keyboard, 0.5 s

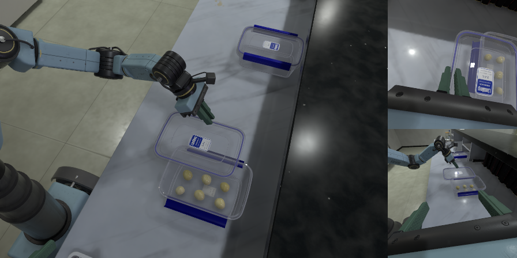R -205 588 105, 42 39 82, 91 -20 -37, 110. L 60 748 536, 55 81 -20, -34 0 -94, 10. Camera 879, 2 83 55, 100 -2 0

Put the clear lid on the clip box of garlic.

L> d17 f9 s84 x10
